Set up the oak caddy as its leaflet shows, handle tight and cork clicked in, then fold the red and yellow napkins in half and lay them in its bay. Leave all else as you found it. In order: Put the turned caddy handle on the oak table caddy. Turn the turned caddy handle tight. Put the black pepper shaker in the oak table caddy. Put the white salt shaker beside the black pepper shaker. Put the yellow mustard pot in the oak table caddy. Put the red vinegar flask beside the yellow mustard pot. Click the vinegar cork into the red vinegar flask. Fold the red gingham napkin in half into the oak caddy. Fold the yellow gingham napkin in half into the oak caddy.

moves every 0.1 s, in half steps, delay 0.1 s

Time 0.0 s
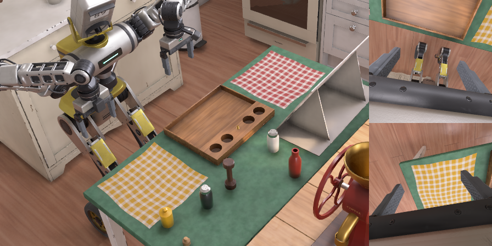C542 R397777567500600500566500575110e326727579 L462771632500600500433500425110e475728702

hold
R500496500 L500496500
R500486500e500486500 L500486500e500486500
R500472500e500472500 L500472500e500470500
R500460500e500460500 L500460500e500460500
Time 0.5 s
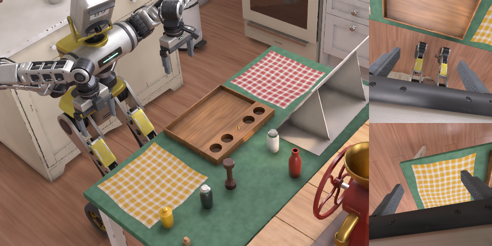C542 R397773567500600500567500575110e326724579 L462767632500600500433500425110e475725702

R500452500e502456501 L500452500e498458499
R500448500e501456503 L500448500e498456499
R500454500e500458500 L500454500e498458499
R500460500e500458500 L500460500e500458500
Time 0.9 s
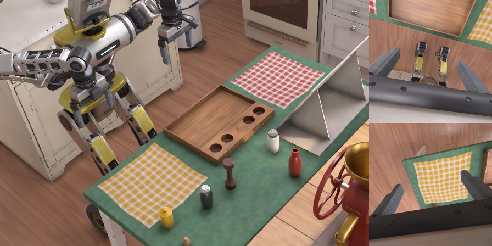C542 R397763567500600500567500575110e326715579 L462757632500600500433500425110e475716702

R500462500e500458500 L500462500e500458500
R500460500e500458500 L500460500e500460500
R500460500e500460500 L500460500e500460500
R500458500e500460500 L500458500e500460500
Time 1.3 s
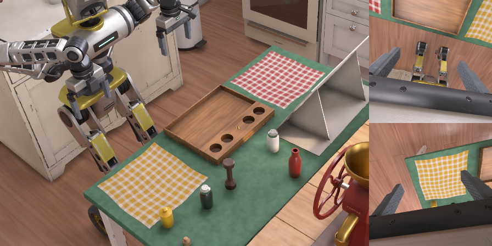C542 R397754567500600500567500575110e326706579 L462748632500600500433500425110e475707702

R500460500e500460500 L500462500e500460500
R500460500e500460500 L500462500e500460500
R500462500e500460500 L500460500e500460500
R500464500e499462497 L500462500e502460501
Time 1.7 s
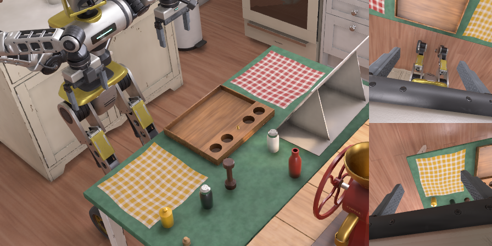C542 R397745567500600500567500575110e326697579 L462739632500600500433500425110e475698702

R500474500e498464496 L500474500e504464500
R500486500e499478497 L500488500e504478500
hold
hold
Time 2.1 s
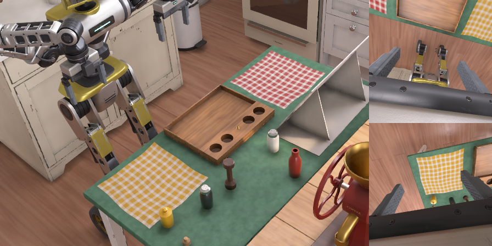C542 R397742567500600500566500575110e326692579 L462736632500600500433500425110e475693702

hold
hold
hold
R500500500 B500500503
B500500511
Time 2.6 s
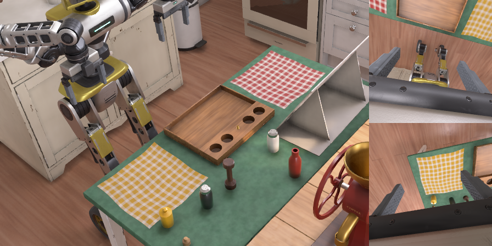C542 R397742567500600500566500575110e326692578 L462736632500600500434500425110e475693702

B500500522
R502500501 B500500533
L502500501 B500500542
R502500501 B500500551
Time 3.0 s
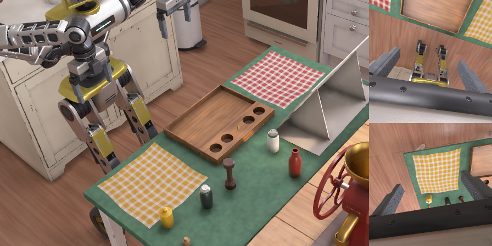C542 R405742569500600500561500580110e335692575 L465736639500600500439500420110e473693712

B500500559
L500500503 B500500566
R501498501 B500500571
B500500575
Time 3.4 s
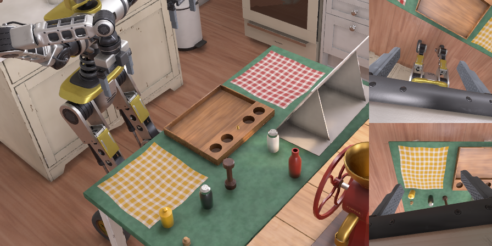C542 R425742577500600500545500589110e357692569 L471736657500600500455500411110e465694731

B500500578
R500500500 B500500580
B500500580
B500500579
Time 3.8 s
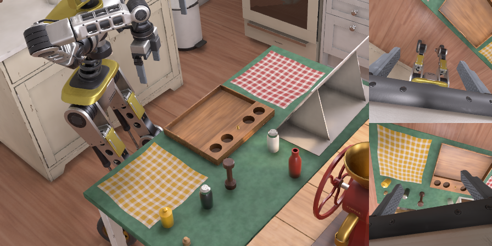C542 R449742592500600500523500597110e384692569 L474736681500600500477500403110e451694751

R500500500 B500500576
B500500571
B500500566
B500500559
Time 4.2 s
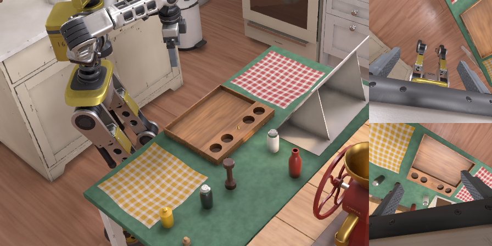C542 R466742611500600500500500600110e408692574 L471736703500600500500500400110e433694766

B500500552
R500500498 B500500543
B500500534
L502498498 B500500523
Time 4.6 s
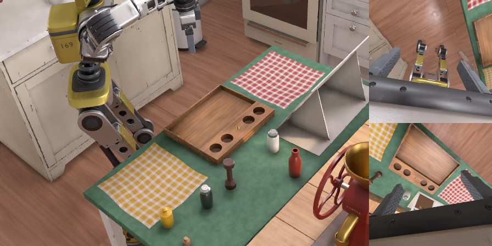C542 R476742626500600500486500599110e422692580 L467736718500600500514500401110e421694773

B500500513
R498500498 B501500502
B504500492
R500500498 B510500481
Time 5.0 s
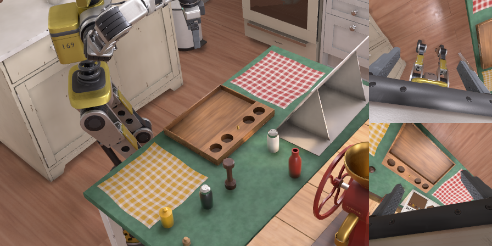C542 R477742629500600500483500598110e424692580 L466736720500600500517500402110e421693774

B516500471
R504502497 L504502497 B521499462
B526499453
B530498445
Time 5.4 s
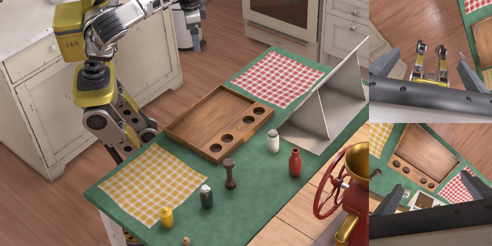C542 R479742620500600500492500600110e421692576 L477736712500600500508500400110e440693769

B534498438
R499500498 B537498432
R499500498 B540498426
B542497423
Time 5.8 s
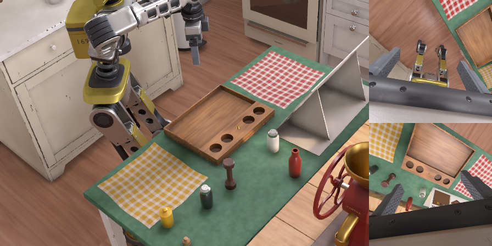C542 R480742602500600500512500599110e414692570 L496736693500600500488500401110e472693755

L501500497 B543496421
B543496420
B543497420
B542497421
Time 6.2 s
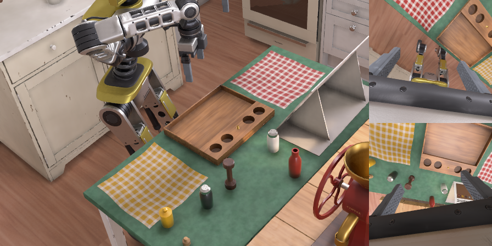C542 R477742579500600500535500594110e405692564 L514736663500600500465500406110e506693730

B541497424
B539498429
B536498435
B532498441
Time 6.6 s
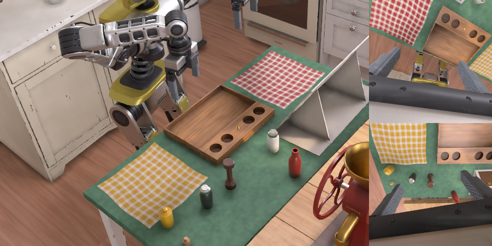C542 R469742560500600500555500584110e396692561 L524736633500600500445500416110e530693701

B527498449
L499500502 B523499457
B518500466
B513500476
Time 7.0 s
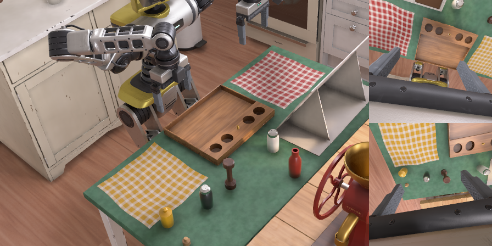C542 R462742548500600500567500575110e390692560 L527736613500600500433500425110e542693681

R502500501 B507500487
R502500501 L498498503
hold
R501498503 L501500503
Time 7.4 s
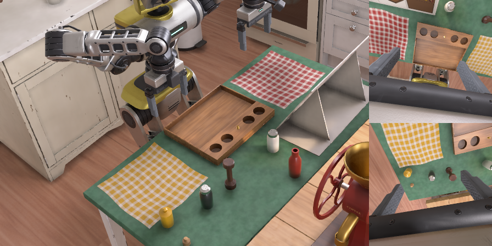C542 R460742545500600500569500572110e390692560 L527736609500600500431500428110e543693678

hold
hold
hold
hold
